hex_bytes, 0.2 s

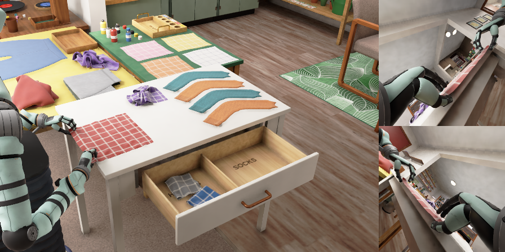R -359 997 1263, 15 64 75, 13 -77 63, 20, tips 13 23 105, 18 55 106, 3 56 105. L -489 996 1465, 77 64 -5, -64 77 4, 20, tips 13 -23 105, 18 -56 105, 3 -56 105. Base. Camera 1853, 1 55 84, 100 -2 0

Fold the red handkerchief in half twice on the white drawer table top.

8007F57EB800800800DF780181E8008007D38018007DB80080380F7E1800800800DEA8017CF800800825800800825800800800800
